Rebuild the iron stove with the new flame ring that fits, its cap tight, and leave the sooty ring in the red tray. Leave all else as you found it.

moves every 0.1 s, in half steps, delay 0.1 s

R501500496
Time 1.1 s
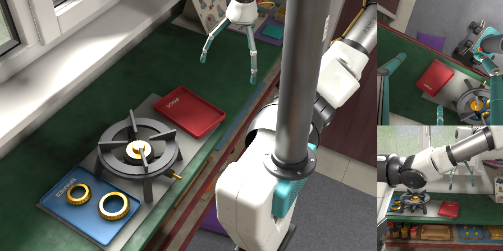C546 R536673481500600500444500417175t500404700i583548700m417548700e623599461

R489504489t500506500i495497500m505497500
R473508476t500512500i490494500m510494500
R446516461500498500500t500512500i490494500m510494500
R424522444t500511500i491495500m509495500
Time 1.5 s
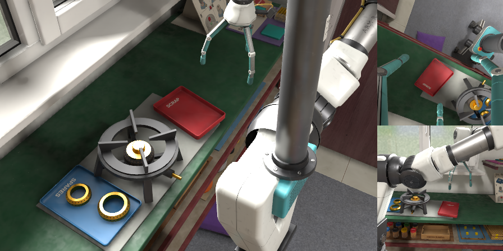C546 R533673479500600500444500417161t500413700i575543700m425543700e622599462

R406526432500498500500t500511500i490495500m510495500
R397528424500498500500t500511500i491495500m509495500
R391530420500496502500t500511500i491495500m509495500
R390532417t500500499i500499500m500499500
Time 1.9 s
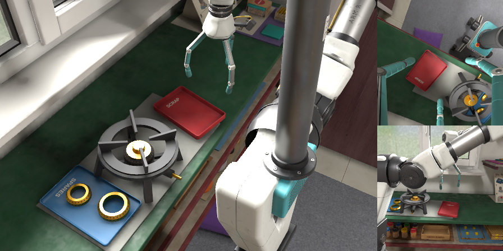C546 R518677469501600500445501416133t500428700i563537700m437537700e608591468

R390532417t500512501i484490501m516490501
R390534417500498502500t500503500i498499500m502499500e361446502
R390534417t500504500i498499499m502499499e361474517
R390534417500496502500i503502499m497502499e363506531
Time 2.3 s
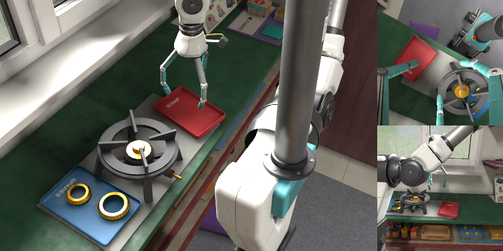C546 R500683456501600501447501415114t500436700i555531700m445531700e584579469

R391532420e370530542
R395530422e374544540
R404528429498498504500e385550536
R416524435e399552530
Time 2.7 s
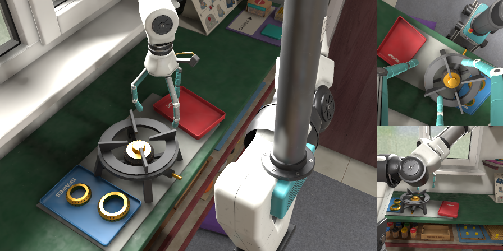C546 R484687444501600501448501415117t500435700i556532700m444532700e560580473

R432520447e418550524
R447516457500498502500e435546520
R463512471e456536515
hold
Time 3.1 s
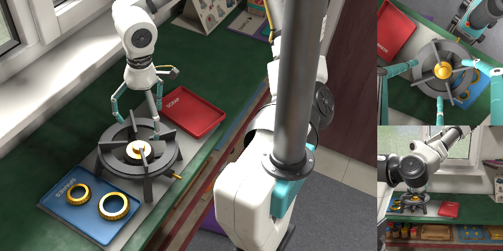C546 R471691435500600500449500414117t500435700i556532700m444532700e544587477

hold
hold
hold
hold
hold
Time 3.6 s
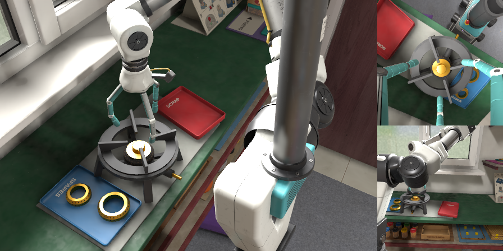C546 R469691434500600500449500414117t500435700i556532700m444532700e540590478

R501502494
hold
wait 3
R495520495500496502500
R487542494500494502500
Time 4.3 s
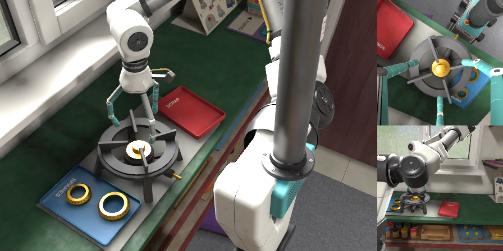C546 R469691433500600500449500414117t500435700i556532700m444532700e540590478

R485570492499494504500e471550523
R485586494499496504500e470564530
R491588495498498504500
R496582498497498506500
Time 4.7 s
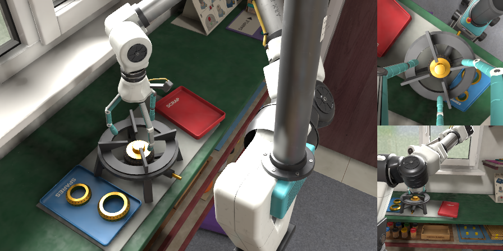C546 R467701432499600500452499412117t500435700i556532700m444532700e536595480

R501564496
R502550496
R501530496499500504500
hold
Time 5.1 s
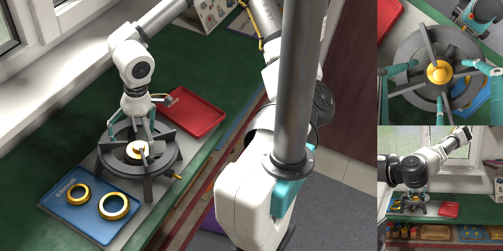C546 R466712432496600498452497412117t500435700i556532700m444532700e532601482

R500506498
hold
hold
hold
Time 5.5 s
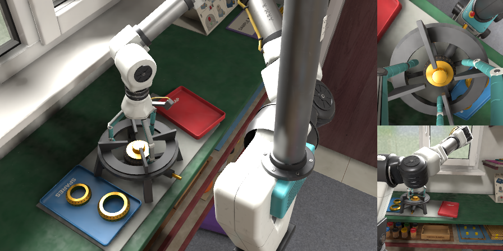C546 R466714432495600498452496412117t500435700i556532700m444532700e532602482

Rt500494500i505503500m495503500
R500502498t500488500i510506500m490506500
Rt500484500i514508500m486508500
R501500496t500484500i518510500m485509500
R501498496t500477498i526515497m477513498
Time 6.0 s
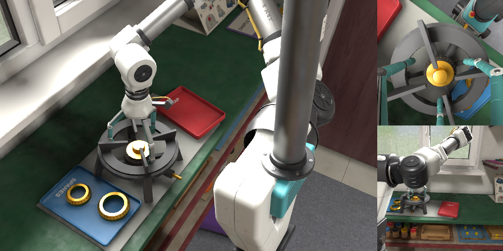C546 R466714432495600498452496412130t500427700i560535701m439535700e532602482

R501496496t500473497i532519494m471517495
R502490498t500470495i536522490m467520492
R502482498t500470493i537524488m465522489
R502470498t500468490i539525484m463523485e520492503
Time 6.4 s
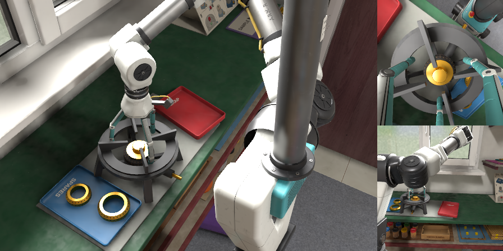C546 R466713432495600498452496412135t500424705i563535707m436536706e533601482

R502458496t500465487i541526481m461525482e524490503
R501458496t500462486i545528478m457526479e520490501
Rt500459484i548531475m453529476e514496502
R501484496t500460485i551534473m450531474
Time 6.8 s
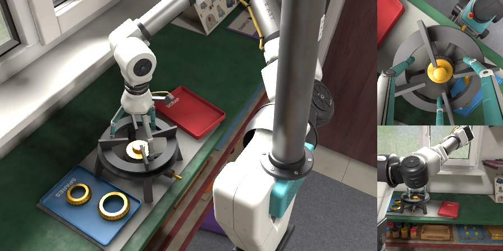C546 R466710433495600498452496412136t500423706i564535707m436536707e535600482

Ri554535470m446533471
Rm446534471
Ri554535471
Ri554535471
hold
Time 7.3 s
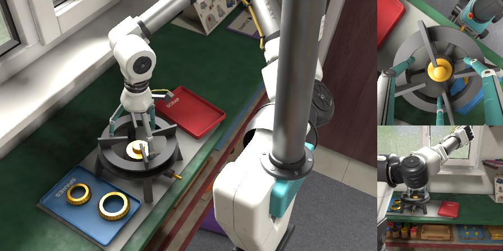C546 R466708432495600498452496412135t500424706i563536707m437537707e535600482

R504488501
R509482509i553535471
R519478527
R534478549500500498500
R549482573i554535471
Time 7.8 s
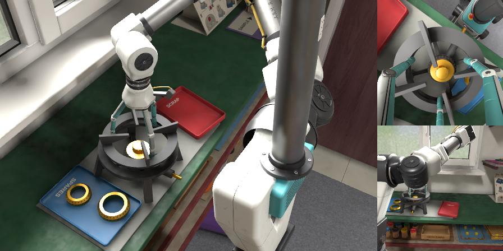C546 R468706435495600498452496412135t500424706i563536706m436537706e538600483

R563484593e615528533
R569486606e627540532
R574488612502500498500e631548529
R576490613e628552520
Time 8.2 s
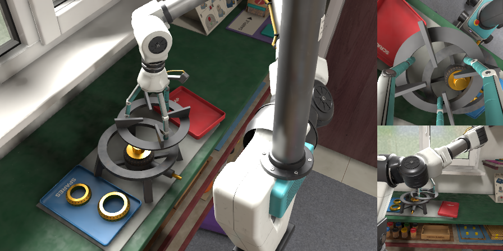C546 R476705449496600498452496412135t500424706i563536706m436537706e554604488

R576490613e625552512
R574492612e620554505
R574492614502500498500e613558500
R574492614e603560495
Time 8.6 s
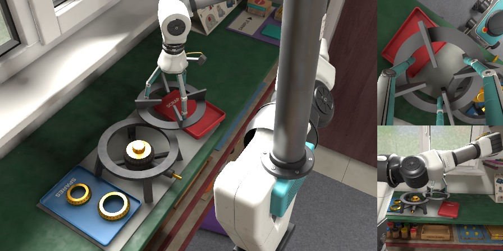C546 R488705468496600498453496412135t500424706i563536706m436537706e575613491

R574492612e594562492
R574492612e586564489
R574490614502500498500e574560487
R576494615e564558486
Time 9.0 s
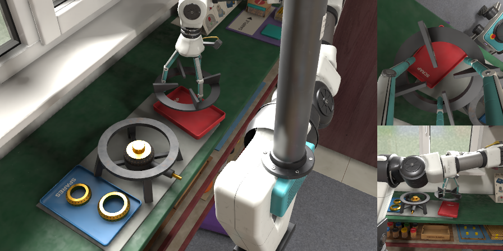C546 R502705490496600498453497412135t500425706i563536706m436537706e592623490

R576496615502500496500e554552487
R576502613
R574508612
R572516612
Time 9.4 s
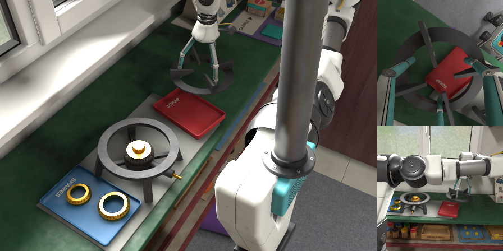C546 R515706510497600498453497412135t500424706i563536706m436537706e602633487

R571528610
R566544601
R559562590504500499500
R547578571
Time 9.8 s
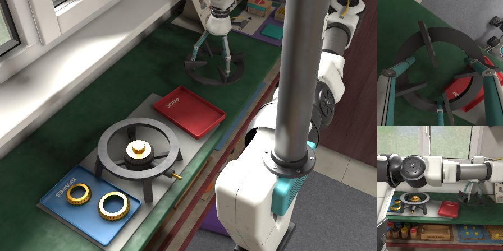C546 R526713528498600498453497412135t500424706i563536706m436537706e606638486

R532586546
R519584523502502496500
R509574507
R502560498
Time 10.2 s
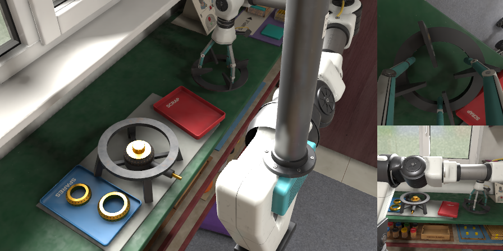C546 R532729536499600499453498412135t500424706i563536706m436537706e606639486

R501542496e485496506
R501528496e490500503
R501514496502500500500
R501510496
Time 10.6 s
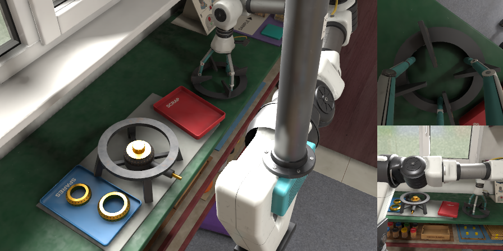C546 R532736537499600499452499412135t500424706i563536706m436537706e603639487

R501510496502500498500
hold
hold
hold
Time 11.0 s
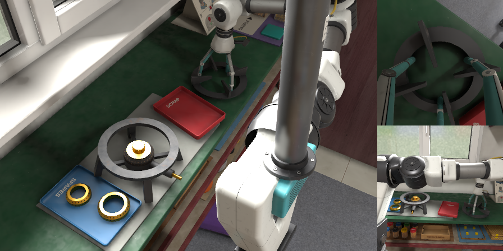C546 R531736537499600499452499412135t500424706i564536706m437537706e602638488

Rt500481492i523515489m476514489
R502512496t500490493i511507492m488507492
R503512494t500494495i507505494m492504494
R505510495t500499496i503501496m497501496
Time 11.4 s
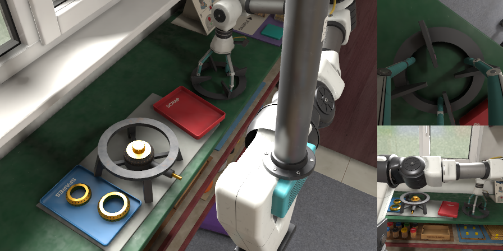C546 R531737537499600499452499412133t500425702i562536702m438536703e602638488

Rt500505498i499499498m501499498
R505508495t500507498i495497498m505497498
Rt500510500i497498500m502498500
R503504494t500506500i495497500m504497500
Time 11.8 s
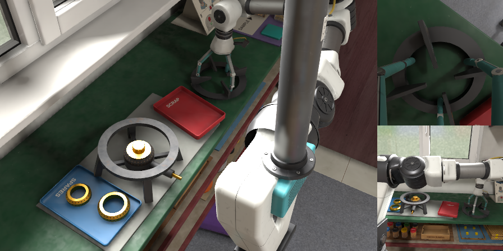C546 R531738537499600499452499412130t500426699i560535699m439536700e602638488

R503500494t500507501m505497501
R503494494t500507500m505497500
R503480494
R503460494m504498500
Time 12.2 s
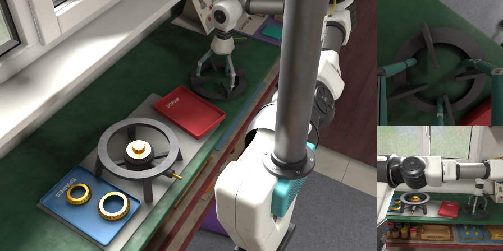C546 R531738537499600499452499412124t500430699i557533699m441534699e602638488

R499432496t500505501i494496501m506496501
R497410496t500501500i500499500m501499500
R501406496
R502416496t500499500
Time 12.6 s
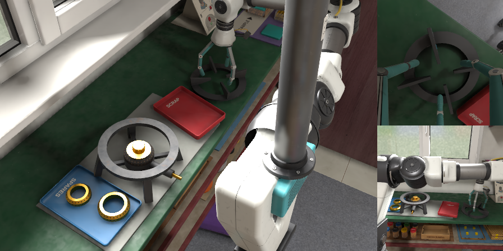C546 R531727537499600500452500412112t500436700i553531700m446531700e604639487

R502426496
R502436496
R502450496
R501462496
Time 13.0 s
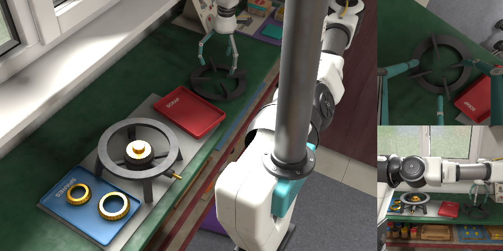C546 R531716537500600500452500412115t500436700i555532699m445532699e606639486

R501478496
hold
hold
hold
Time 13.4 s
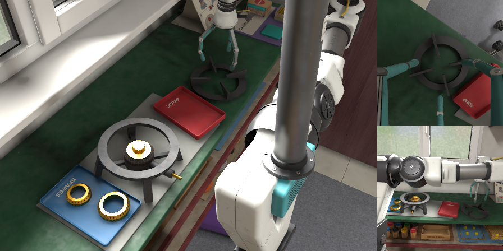C546 R531711537500600500452500412115t500436700i555532699m445532699e606638486

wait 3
R502500496
R503500494500502500500
R503500490
R503500488498504502500
R504500486498504502500
R504500486498506502500
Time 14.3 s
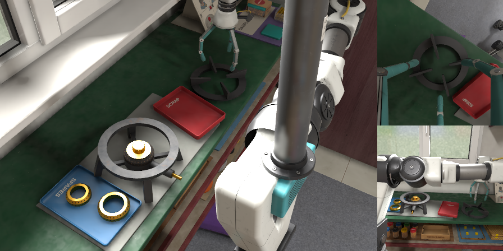C546 R532711536500600500451500413115t500436700i555532699m445532699e606639486

R502498484
R502498482500506500500e504500499
R501500480498506502500e506500499
R501502476498508502500e506502499
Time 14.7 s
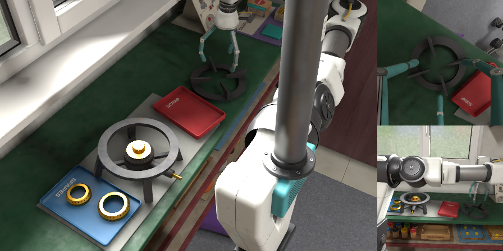C546 R532711534499600499449499414115t500436700i555532699m445532699e608640485

R499504474496508501500
R496504471496508501500
R492504469496508501500
R490504466496508501500e502514498
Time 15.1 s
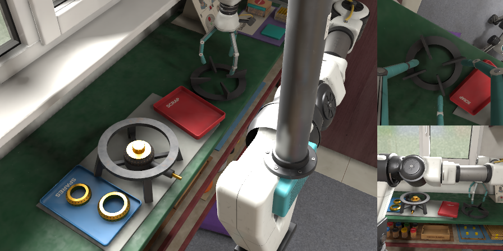C546 R532712530498600497445497417115t500436700i555532699m445532699e609641484

R488504466496508501500e504516499
R484504464496506501500e502508498
R481502461496506503500e500500500
R477502459496506503500e496492503
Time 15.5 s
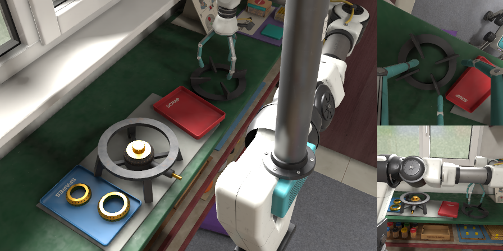C546 R530712526498600495442495419115t500436700i555532699m445532699e610644484

R473502456496506503500e494486503
R471502456496504501500e489478505
R469500456496504501500
R467498456496502501500
